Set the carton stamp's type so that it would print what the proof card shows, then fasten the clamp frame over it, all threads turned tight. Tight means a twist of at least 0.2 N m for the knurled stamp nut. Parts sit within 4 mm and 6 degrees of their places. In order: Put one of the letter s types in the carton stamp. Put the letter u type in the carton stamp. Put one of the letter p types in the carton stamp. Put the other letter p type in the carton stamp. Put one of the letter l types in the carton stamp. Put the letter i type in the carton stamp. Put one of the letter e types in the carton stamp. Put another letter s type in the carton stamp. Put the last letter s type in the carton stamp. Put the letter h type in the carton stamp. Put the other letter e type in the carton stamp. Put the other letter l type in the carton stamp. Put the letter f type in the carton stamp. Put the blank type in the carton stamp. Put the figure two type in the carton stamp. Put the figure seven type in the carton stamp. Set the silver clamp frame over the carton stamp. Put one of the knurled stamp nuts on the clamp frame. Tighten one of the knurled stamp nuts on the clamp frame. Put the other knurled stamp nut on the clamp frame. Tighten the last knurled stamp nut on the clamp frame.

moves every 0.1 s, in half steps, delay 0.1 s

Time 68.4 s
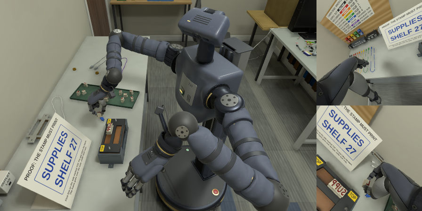C542 R426680439500600500401500484007t515531624i516561625m507545563r490542556l478542551e443621523 L487642333500600500592500539096t515512623i521394624m504394625r488393622l472396602e572638315

R550502411500522498500e490498374
R536510436500516500500
R525516462500510500500
R512512483
hold
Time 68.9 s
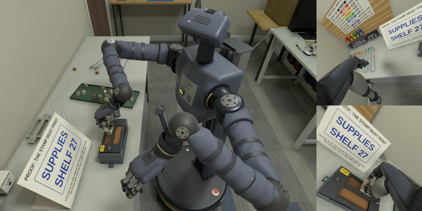C542 R438682418500600501400500503007t515531624i516561625m507545563r490542556l478542551e440621494 L488642332500600500592500539096t515512623i521394624m504394625r488393622l472396602e572638315

hold
hold
hold
R498506500
R496510502500502498500
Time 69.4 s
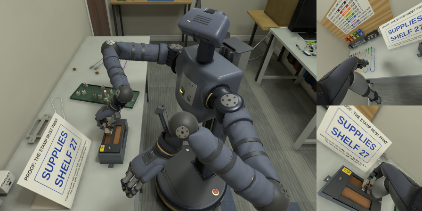C542 R438682418500600500400500503007t515531624i516561625m507545563r490542556l478542551e440621493 L488642332500600500592500539096t515512623i521394624m504394625r488393622l472396602e572638315

R496516502
R498520502500500498500
R500522500
R500520500
R500518502
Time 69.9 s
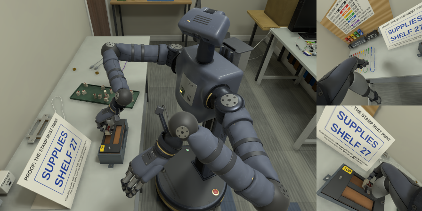C542 R438687418502600500400502503007t515531624i516561625m507545563r490542556l478542551e440624494 L488642332500600500592500539096t515512623i521394624m504394625r488393622l472396602e572638315

R500516504
R500510504
R500506504
R500504502
hold
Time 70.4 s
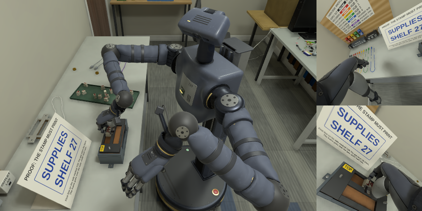C542 R438690418502600500400502503007t515531624i516561625m507545563r490542556l478542551e440626494 L488642332500600500592500539096t515512623i521394624m504394625r488393622l472396602e572638315

hold
hold
Rt500506498i501494498
Rt499500500i500499500
Rt500499500i500502500
Rt500498500i500502500
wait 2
Rm500500501r500500501l500500501
Rt500499500i500502500m500499505r500500503
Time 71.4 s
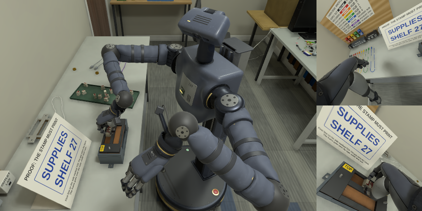C542 R438690419502600500400502503011t515529624i515564625m507545563r490542556l478542551e440626494 L487642332500600500592500539096t515512623i521394624m504394625r488393622l472396602e572638315

R500496500m500499504r500499503l501498505
R500492500t500499501i500502501m500499507r500498507l500499503
R500480500t500499501m500500504l501497504e502482500
R500464502m499501504l501498503
R488456523500494500500m499500502r500500502
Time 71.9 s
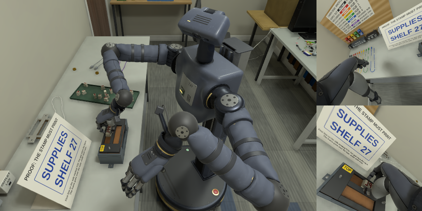C542 R438687418502600500400502503013t515527625i515567626m507544570r490540564l479539556e440625494 L487642332500600500592500539096t515512623i521394624m504394625r488393622l472396602e572637315

R467456559500488500500m500500502r500500502
R449468593500484500500m500500502l500500501
R436486610498480500500m500500502e521496641
R433498617498478500500m500500502l500501501e534506649
R435500619500478500500e548512644
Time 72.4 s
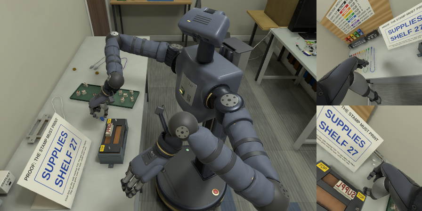C542 R426680439501600500401502490013t515527625i516567626m506544573r490540566l479538559e442621517 L487642333500600500592500539096t515512623i521394624m504394625r488393622l472396602e572638315

R435500617500476502500l500501501
R434500615500476502500
R433498617500476500500
R433500617500474500500
R433500619500474502500e567516576
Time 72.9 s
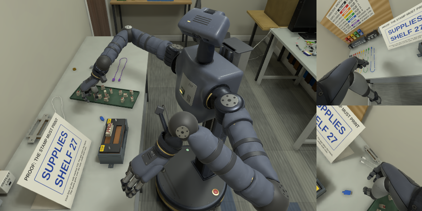C542 R408680470501600500405502469013t515527625i516567626m506544574r490540566l479539560e457626551 L487642333500600500592500539096t515512623i521394624m504394625r488393622l472396602e571638315

R435500619500476502500e558512557
R435500617500476502500e546512542
R433502617500476502500e535512529
R433510617500476502500
R436524612500476502500
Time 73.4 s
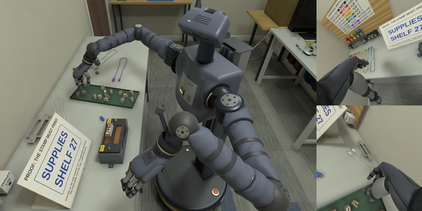C542 R390680501501600500414501448013t515527625i516567626m506544574r490540566l479539560e471630565 L488642333500600500592500539096t515512623i521394624m504394625r488393622l472396602e572637315

R445546598500478502500
R457570576500482502500
R472578549502486502500
R486568521502490502500
R494544505
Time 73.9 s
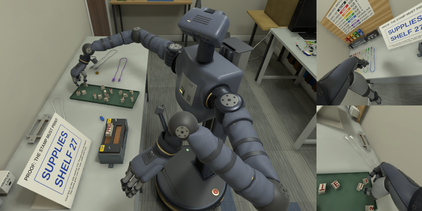C542 R379696522500600500424500435013t515527625i516567626m506544574r490540566l479539560e470634565 L487642333500600500592500539096t515512623i521394624m504394625r488393622l472396602e572637315

R500518500
hold
hold
hold
hold
R502518500
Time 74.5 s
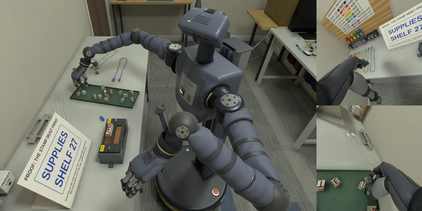C542 R378699522500600500425500434013t515527625i516567626m506544574r490540566l479539560e469635564 L488642333500600500592500539096t515512623i521394624m504394625r488393622l472396602e572637315

R504536500
R502540500
R500532500
R500516498
hold
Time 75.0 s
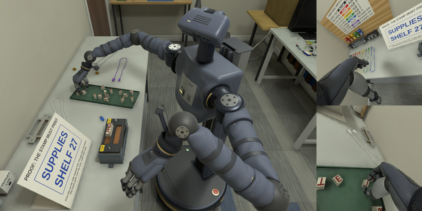C542 R379707522500600500425500434013t515527625i516567626m506544574r490540566l479539560e468637563 L487642333500600500592500539096t515512623i521394624m504394625r488393622l472396602e572637315

R500500500
R500500500e496494498
R500500500
hold
Rt500505500i500495500
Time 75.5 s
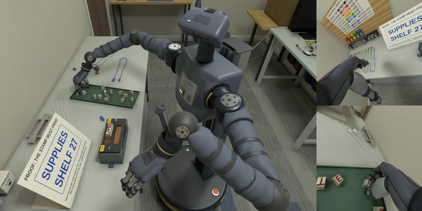C542 R379707521500600500425500434013t515527625i516567626m506544574r490540566l479539560e467636563 L487642333500600500592500539096t515512623i521394624m504394625r488393622l472396602e572637315

Rt500506500i500494500
Rt500506500i500493500
Rt500502499i500497499
Rt501507497i501492497m500500499r500501499l500500499
Rt501513496i502487496m500500497r500500497l500500497
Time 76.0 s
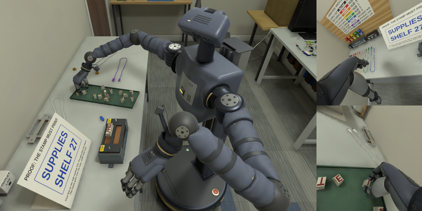C542 R379707522500600500425500434008t515530625i515562626m506544574r490540566l479539560e467636563 L488642332500600500592500539096t515512623i521394624m504394625r488393622l472396602e572637315

R500496502t501516495i502486495l501500497
R500476502m500500497r500500497
R502450498t502515496m500500497r500500497l501501498
R505422489500504500500m500500497r500500497l500500498
R512404479500510500500
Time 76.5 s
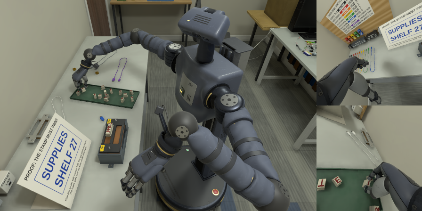C542 R379700521500600500425500434006t515532624i515561625m507544570r490540562l479540556e468635564 L487642333500600500592500539096t515512623i521394624m504394625r488393622l472396602e572637315

R526408451500514498500m500500497r500500497l500500498
R541422424500518498500
R551448405500520500500
R558468394500520500500i502486495m500500497r500501498l500501498e495486494
R562486390500522498500e483484486
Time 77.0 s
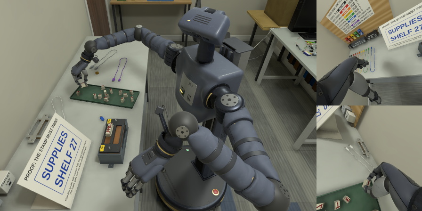C542 R389681504499600501416500446006t515532624i515561625m507544566r490540558l479540553e472631566 L488642333500600500592500539096t515512623i521394624m504394625r488393622l472396602e572637315

R560496390498522498500e472486477
R560500390498522498500m500501498r499501499l500501499e458486462
R562502388500524498500e449486453
R562502388500524498500e442482439
R562500388500524498500r500502499e437476424
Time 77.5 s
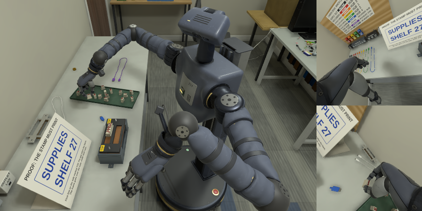C542 R405680474500600500406500465007t515532624i515561625m507545563r490541556l478542551e463627559 L488642333500600500592500539096t515512623i521394624m504394625r488393622l472396602e572637315

R560498388500524500500
R562500386500522500500
R562502388500522498500e440482379
R560500388500522498500e450480370
R560500388500522500500e461482361
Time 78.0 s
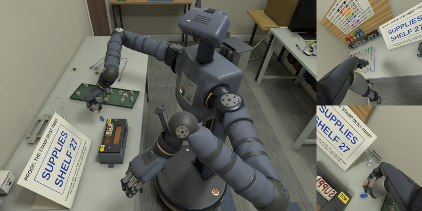C542 R421680445500600500401500485007t515532624i515561625m507545563r490543556l478542551e447622533 L487642333500600500592500539096t515512623i521394624m504394625r488393622l472396602e572637315

R562500390500520500500e473490358
R557500398500518500500e485494367
R550502411500514500500e495500386
R536510436500510500500e502502415
R524516460e503510445
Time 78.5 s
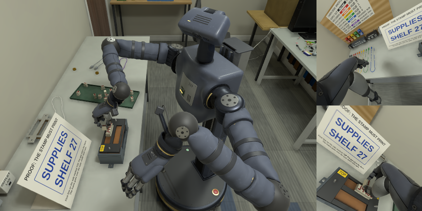C542 R436680418500600501400500501007t515532624i515561625m507545563r490543556l478542551e440620497 L488642332500600500592500539096t515512623i521394624m504394625r488393622l472396602e572637315

R510512481498502500500e502510474
hold
hold
hold
hold
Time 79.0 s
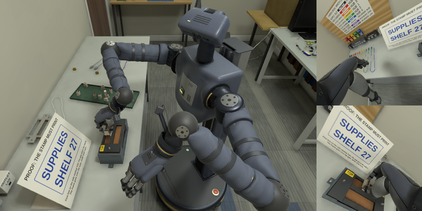C542 R438682414500600500400500503007t515532624i515561625m507545563r490543556l478542551e441621490 L488642333500600500592500539096t515512623i521394624m504394625r488393622l472396602e572637315

R498504500500502500500
R498510500502502500500
R498516500
R500520500
R500522502
R500522502
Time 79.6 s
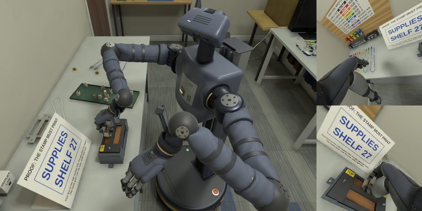C542 R438685414500600501400500504007t515532624i515561625m507545563r490543556l478542551e441623489 L488642332500600500592500539096t515512623i521394624m504394625r488393622l472396602e572637315

R500518502
R500514502
R500510504
R500506504
R500504502500502500500
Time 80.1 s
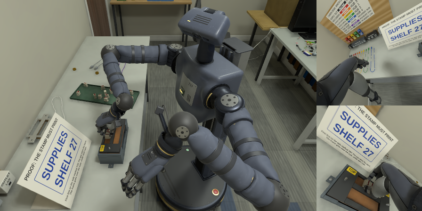C542 R438690415500600501400500504007t515532624i515561625m507545563r490543556l478542551e440625489 L488642332500600500592500539096t515512623i521394624m504394625r488393622l472396602e572637315

R500502502
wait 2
Rt500508498i501493498
Rt499500500i500499500
Rt500498500i500501500
Rt500497500i500502500
Rt500497500i500504500
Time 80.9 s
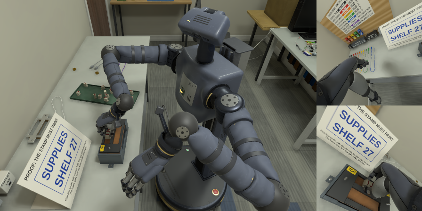C542 R438690415500600501400500504010t515529625i515563626m507545563r490543556l478542551e440626489 L488642332500600500592500539096t515512623i521394624m504394625r488393622l472396602e572637315

hold
Rm500499503r500498502l500499502
Rm500499506r500499504l500499503
R500496498r500497505l501497504
R500492500m500498505r500499506l501499505
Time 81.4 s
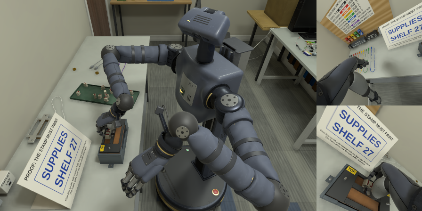C542 R438690415500600501400500504013t515527625i515567626m507544567r490541559l478541553e440626489 L488642332500600500592500539096t515512623i521394624m504394625r488393622l472396602e572637315

R500480500m500498504r500500504
R500464502m500499504r500501503l500500503e502476504
R490456525500508500500r500500502e502470522
R476458563500520500500r500500502l500500502e499474554
R461470598500528500500m499501501e500486580
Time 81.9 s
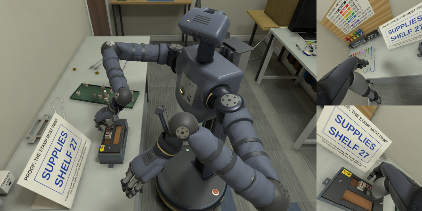C542 R436683418500600501400500509012t515527625i515567626m507542573r490541565l478539558e441621491 L488642332500600500592500539096t515512623i521394624m504394625r488393622l472396602e572637315

R453486617500534500500r500500501e501496598
R450498625500538500500m500501501e507502600
R450500625500540500500m500501501e514504601
R451500623500540500500e519508597
R451500623502540500500e525508592
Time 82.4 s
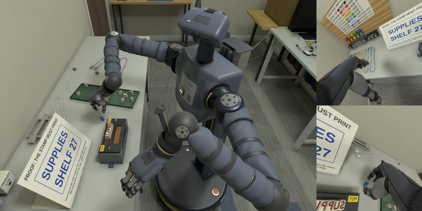C542 R423680450500600500409500541013t515527625i515567626m506543574r490541566l478539560e442620517 L487642332500600500592500539096t515512623i521394624m504394625r488393622l472396602e572637315

R450500625502542500500e528512584
R450500625500542500500e532512579
R450500625500542500500e535510575
R452502625500542500500e536510567
R451512623502540500500e534514557 L500500500
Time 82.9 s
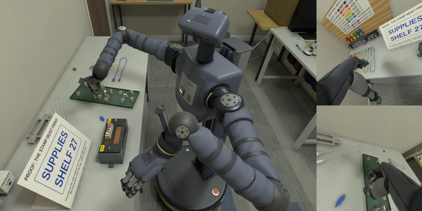C542 R410680483500600500431501572013t515527625i515567626m506544574r490541566l478539560e450623540 L488642333500600500592500539096t515512623i521394624m504394625r488393622l472396602e572637315

R451526619502538502500e531518549
R460548604500536500500e523520536
R467570581500532500500
R479576552500524502500
R490566523502514502500
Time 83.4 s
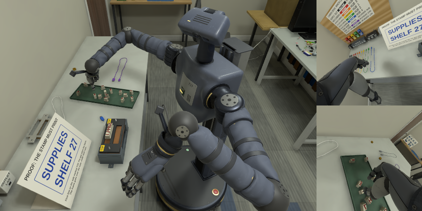C542 R399692510501600500458501591013t515527625i515567626m506544574r490541566l478539560e457628551 L487642333500600500592500539096t515512623i521394624m504394625r488393622l472396602e572638315

R499542506
R500518498
R502504500
R502500498
hold
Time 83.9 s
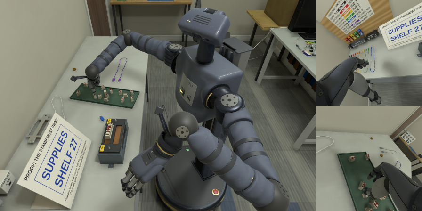C542 R399699512500600500461500592013t515527625i515567626m506544574r490541566l478539560e456631550 L487642333500600500592500539096t515512623i521394624m504394625r488393622l472396602e571638315

hold
hold
R500518500
R500534498
R500538498
R500530500 L500500500
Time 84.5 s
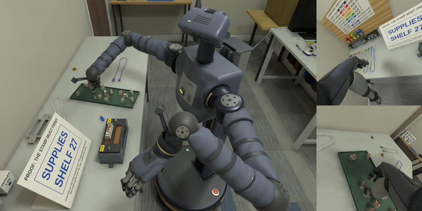C542 R399703511500600500461500592013t515527625i515567626m506544574r490541566l478539560e455633550 L488642333500600500592500539096t515512623i521394624m504394625r488393622l472396602e571638315

R500518500
R500506500
hold
hold
Rt500506500i500494500
hold
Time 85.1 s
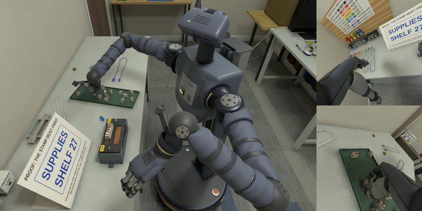C542 R399707511500600500461500592013t515527625i515567626m506544574r490541566l478539560e455634549 L488642333500600500592500539096t515512623i521394624m504394625r488393622l472396602e572638315

Rt500506500i500494500
Rt500503499i500496499
Rt501508497i501491497m500500499r500500499l501500499
Rt501513495i502486495m500500497r500500497l501500497
R502488500t501515495i502485495
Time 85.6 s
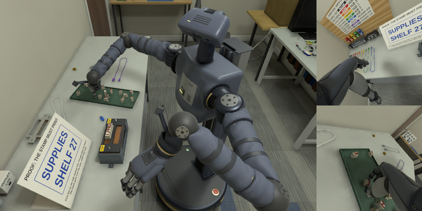C542 R399707511500600500461500592007t515531624i515562626m506544573r490541565l479539559e455634549 L488642333500600500592500539096t515512623i521394624m504394625r488393622l472396602e572638315

R502464500i502486495m500500497r500500497l501500497
R502436496500496500500m500500497r500500497e507474507
R505412487500488500500m500500497l500500498
R513406465500478500500t502515496m500500497r500500497l500500498
R526414435500472500500
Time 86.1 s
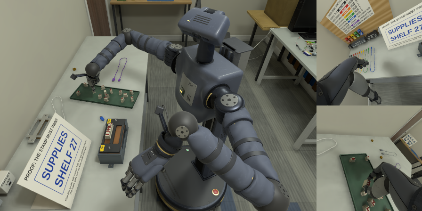C542 R400692509500600500456500590006t515531624i515561625m506544569r490540561l479540555e456630551 L487642333500600500592500539096t515512623i521394624m504394625r488393622l472396602e572637315

R534434408500468500500m500500497r500501497l500501498
R540458394500466498500e474472458
R543478385500464498500m500500497l500501498
R545492385500462500500m500500497r499501498
R545500385500462500500
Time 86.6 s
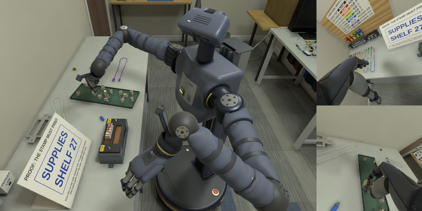C542 R410680483500600500430500572006t515532624i515561625m506544565r490541557l479541552e452623543 L488642332500600500592500539096t515512623i521394624m504394625r488393622l472396602e572637315

R545500383500462500500e467486431
R545500381498462498500m500501499r500501499l500501499e471484422
R545500381498460498500
R545498381500460500500
R545498383500462500500
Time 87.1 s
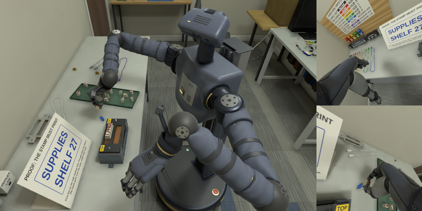C542 R422680452500600500409500542007t515532624i515561625m507545562r490542556l478542551e444621523 L488642332500600500592500539096t515512623i521394624m504394625r488393622l472396602e571638315

R545500383498464500500e486494411
R545500383498466500500e493490404
R544500389500468500500e497496408
R541502398500472500500e502500415
R531506419498480500500e504502435
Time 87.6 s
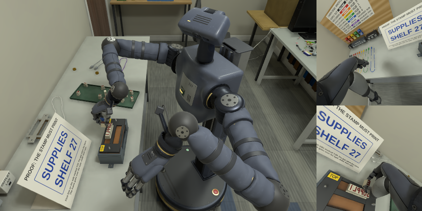C542 R434680421500600501401500512007t515532624i515561625m507545562r490543556l478542551e440620498 L488642332500600500592500539096t515512623i521394624m504394625r488393622l472396602e572637315

R521514446498486500500
R511514471
R505508489
hold
hold
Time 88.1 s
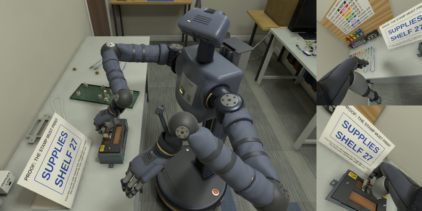C542 R438682411500600501400500504007t515532624i515561625m507545562r490543556l478542551e441621486 L487642332500600500592500539096t515512623i521394624m504394625r488393622l472396602e572637315

hold
hold
R500504500
R500512498
R500518498
R500522500
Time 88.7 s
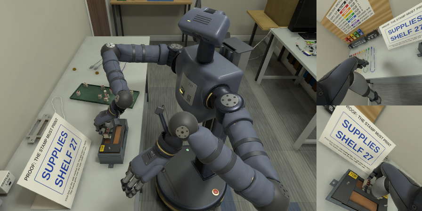C542 R438684410500600500400500504007t515532624i515561625m507545562r490543556l478542551e441622486 L488642333500600500592500539096t515512623i521394624m504394625r488393622l472396602e572637315

R500522502
R500520502
R500516502
R500514502
R500510504
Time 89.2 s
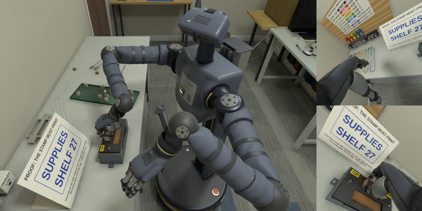C542 R438689411500600500400500504007t515532624i515561625m507545562r490543556l478542551e441625486 L488642333500600500592500539096t515512623i521394624m504394625r488393622l472396602e572637315

R500508502
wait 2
R500500502
hold
R500500500t501511497i502489497
Rt500504499i500496499
R500500502t500499500i500501500
Rt500498500i500502500
Rt500497500i500503500
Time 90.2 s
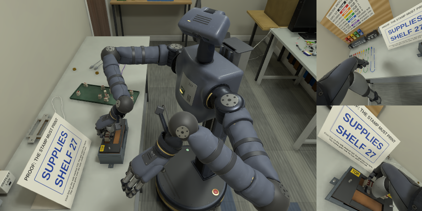C542 R438690411500600500400500504008t515531624i515563626m507545562r490543556l478542551e441626486 L488642332500600500592500539096t515512623i521394624m504394625r488393622l472396602e572637315

Rt500497500i500503500
Rm500500501
Rm500500502r500497503l500499501
Rm500498507r500498506l501498505
R500494498m500498508r500499505l500498504
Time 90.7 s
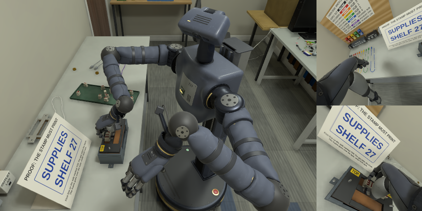C542 R438690411500600500400500504014t515527624i515566626m507545563r490542556l478542551e441626486 L488642333500600500592500539096t515512623i521394624m504394625r488393622l472396602e572637315

R500488500m500500504r500500503l501499506
R500474500m500500502r500501504
R499460508m500500502l501500504e503472508
R490454541500496500500r500500502l500500502e499466548
R481460578500490500500m500500502r500500502e497472593
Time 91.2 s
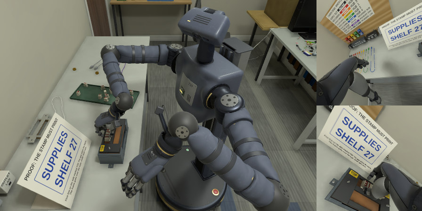C542 R438685412500600500400500504013t515527624i515567626m507543571r490541564l479539559e441623487 L487642332500600500592500539096t515512623i521394624m504394625r488393622l472396602e572637315

R474476609500488500500m500500502e500486627
R469492623500486500500m500500502r500499501e511498640
R468498628500486500500e524506650
R469500623500486500500e538514651
R469500623500484500500e556516647
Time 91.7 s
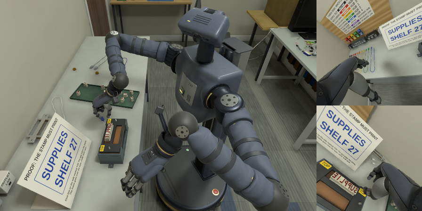C542 R431680439499600500400499493013t515527624i515567626m507543573r490540566l479539559e443620520 L487642333500600500592500539096t515512623i521394624m504394625r488393622l472396602e572638315

R472500625502484500500
R470500625502484500500
R470500625500484500500
R470500627500484500500
R470498627500484500500 L500500500
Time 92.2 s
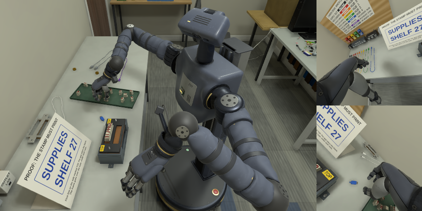C542 R422680472499600500402500478013t515527624i515567626m507543574r490540566l479539559e463627558 L487642333500600500592500539096t515512623i521394624m504394625r488393622l472396602e571638315

R470500625500484500500
R468500626500484500500
R468502626500484500500
R470508625502486500500
R471520621502486500500
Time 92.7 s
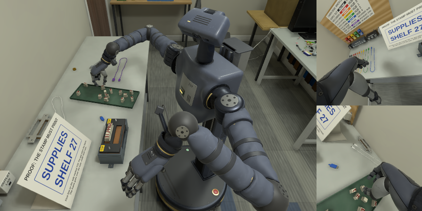C542 R414680506500600500407500464013t515527624i515567626m507543574r490540566l479539559e489636576 L487642333500600500592500539096t515512623i521394624m504394625r488393622l472396602e571638315

R472538613500486500500e545518512
R476560591500488502500
R484574564500490502500
R493572535502492500500
R495554511
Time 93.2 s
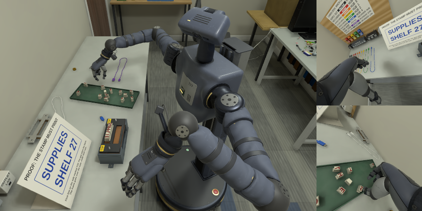C542 R408692532500600499412500453013t515527624i515567626m507543574r490540566l479539559e500639580 L487642333500600500592500539096t515512623i521394624m504394625r488393622l472396602e572637315

R498528500 L502500498
hold
hold
hold
hold
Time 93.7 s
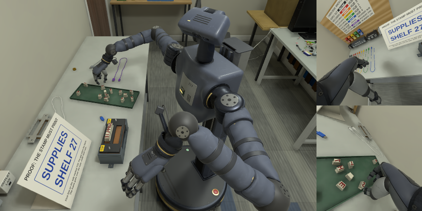C542 R407699534500600500412500452013t515527624i515567626m507543574r490540566l479539559e499638580 L488642333500600500592500539096t515512623i521394624m504394625r488393622l472396602e572637315

R500500498
hold
R500510500
R500528500
R500538500
R502536500
